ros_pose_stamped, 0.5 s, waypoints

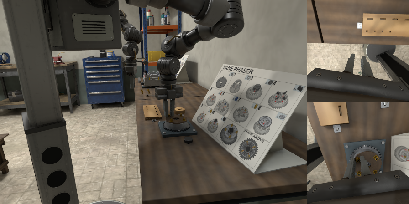R 352 -143 66, 0 0 -100, 93 -37 0, 16. L 380 221 133, 0 0 -100, -66 -75 0, 20. Base. Camera -165 -767 352, 55 79 -27, 81 -58 -3
right_pose: {position: {x: 0.3523, y: -0.1432, z: 0.0665}, orientation: {x: 0.827, y: 0.562, z: 0.000, w: 0.000}}
right_gripper: {position: 0.0160}
left_pose: {position: {x: 0.3800, y: 0.2211, z: 0.1329}, orientation: {x: 0.936, y: -0.352, z: -0.001, w: 0.000}}
left_gripper: {position: 0.0200}
base: {forward: 0.0000, left: 0.0000, turn_left: 0.000}

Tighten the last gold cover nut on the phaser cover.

right_pose: {position: {x: 0.3527, y: -0.1422, z: 0.0665}, orientation: {x: 0.429, y: 0.903, z: -0.001, w: 0.000}}
left_pose: {position: {x: 0.3793, y: 0.2210, z: 0.1325}, orientation: {x: 0.937, y: -0.348, z: 0.000, w: 0.000}}
